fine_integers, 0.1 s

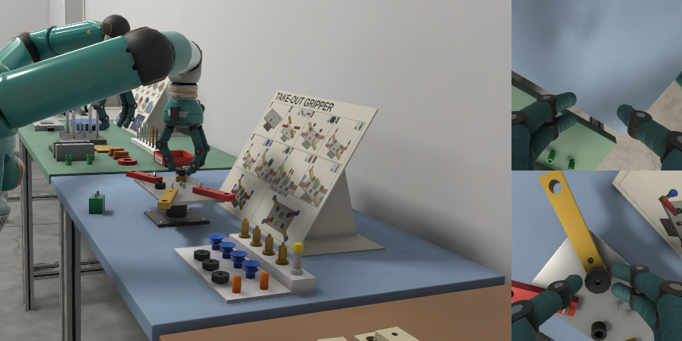R 508 9 952, 0 1 -100, 79 -61 -1, 29, tips 0 -23 145, 12 23 146, -12 23 147. L 392 334 1005, 0 0 -100, -78 -63 0, 41, tips 0 30 145, 12 -29 146, -12 -29 146. Base. Camera 250 -1367 1217, 29 94 -19, 96 -29 5
50783,947,95164,-28153,-13758,-54,2899,0,-2344,14529,1151,2250,14644,-1151,2281,14668,39185,33435,100474,-28334,13563,75,4136,0,2978,14533,1151,-2883,14621,-1152,-2853,14639,0,0,0

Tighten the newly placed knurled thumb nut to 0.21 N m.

50734,911,95146,-23804,-20357,-38,2915,0,-2388,14541,1152,2244,14647,-1152,2267,14676,39176,33462,100477,-28336,13561,74,4119,0,2932,14581,1151,-2903,14620,-1152,-2788,14665,4,5,0
